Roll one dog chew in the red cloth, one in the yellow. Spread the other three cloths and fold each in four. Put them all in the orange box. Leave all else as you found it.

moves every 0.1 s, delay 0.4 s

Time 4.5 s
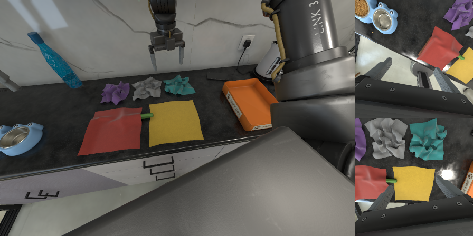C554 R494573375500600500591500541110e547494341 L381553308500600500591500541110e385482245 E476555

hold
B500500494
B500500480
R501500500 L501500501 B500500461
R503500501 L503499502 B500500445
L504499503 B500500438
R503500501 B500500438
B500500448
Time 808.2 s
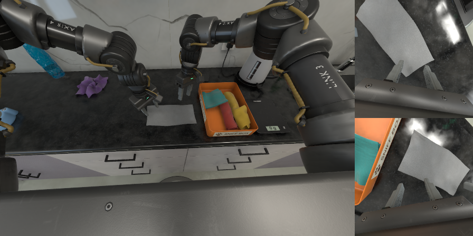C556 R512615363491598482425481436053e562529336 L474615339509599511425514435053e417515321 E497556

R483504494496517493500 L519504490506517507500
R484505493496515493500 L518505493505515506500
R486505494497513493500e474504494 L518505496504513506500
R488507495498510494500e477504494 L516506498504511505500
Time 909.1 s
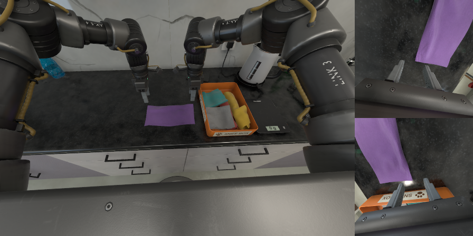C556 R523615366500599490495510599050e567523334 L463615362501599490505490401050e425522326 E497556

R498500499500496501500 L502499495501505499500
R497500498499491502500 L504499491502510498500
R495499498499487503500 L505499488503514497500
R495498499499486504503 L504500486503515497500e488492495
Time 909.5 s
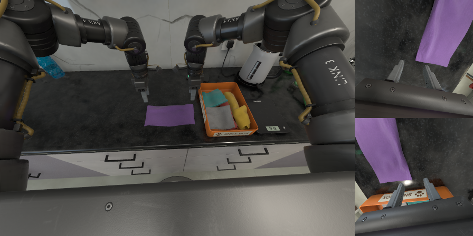C556 R523615365500599490495510599050e567523334 L463615362500600490506490401050e425521325 E497556

R494499499500485505500 L504500484503516496500e488492495
R494499499500484505500 L505499483504517496503
R494499498500483505500 L506499483505518496500
R493499498500482505500 L506499483505518497500
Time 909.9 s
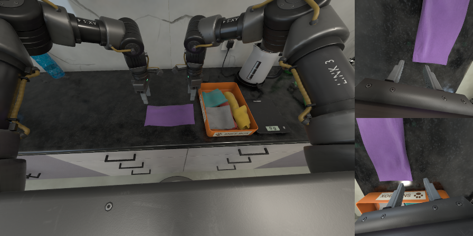C556 R522615365498599488480511597050e567522334 L465615358502600493489494401050e421519324 E497556

R493499498500482505500 L505500483505519497500
R493499498500482505500 L506499483505519497500
R492499498500482505500 L507499483505519498500
R492499498500482505500 L507499484505518499500
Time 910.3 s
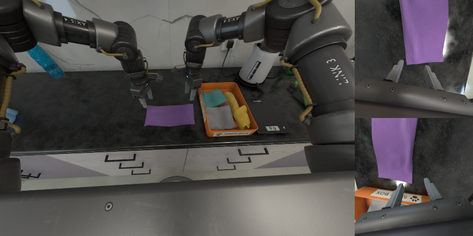C556 R519615365494599487458509590053e567522334 L467615352506600498466501406053e416517322 E497556

R491499498500483504500 L508500485505518500500
R492499498500483503500 L507500486506518500500e503493498
R490500497499484503500 L508500487506517501500
R490501497499484502500 L509500487506517501500
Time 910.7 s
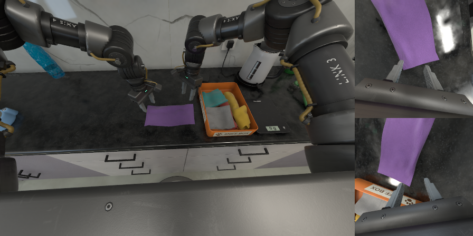C556 R516614364491599486436506577053e566521334 L470615345509600504443508418053e414515321 E497556

R488502496499484502500 L511501487505517503500
R488502496499484502500 L511501488506517503500
R486502495498484502500 L512502488506517504500
R486503495498485501500 L513502488506517504500
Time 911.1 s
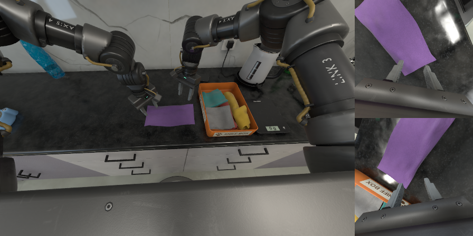C556 R512614363491598483421503561053e562521333 L473615340510599509425513435053e416513320 E497556

R485503495497485501500 L514503488505517505500
R486504495497485501500 L514503490505516505500
R486504495497486501500 L515504491505515506500e531495501
R486505494498487501500e480510498 L515504492505514506500e531496501
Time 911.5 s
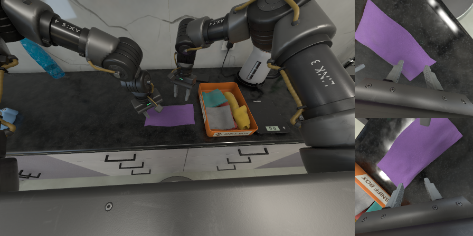C556 R507615361493597479409503542053e554521332 L477616335507599515412514455053e422511321 E497556

R487505495498488501500e482512499 L514504494505513505500e529497500
R489505495499489501500e484509498 L514504497504511504500
R489507495499490501500e485506497 L514506499503510504500
R490508495499491501500e486506497 L514508500503509504500
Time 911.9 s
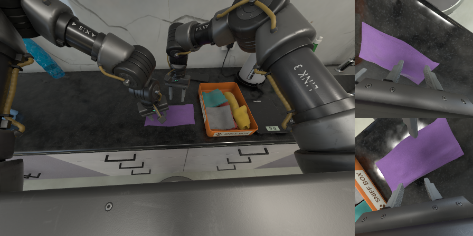C556 R502617359496596474403503524053e545523331 L483617332504598521403509475053e434510322 E497556

R491509495499491501500e488509498 L514510501503508504500
R491510495499492501500e489512499 L515511502503507503500
R492510496499493501500 L513510501503506503500
R494508497500495501500 L511508500502505502500
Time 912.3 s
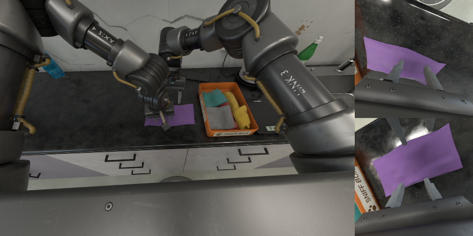C556 R497619357499596472401502510053e539527330 L489619331501597525401504490053e443510322 E497556

R497505498 L506505500
hold
R500500500500500500500
hold
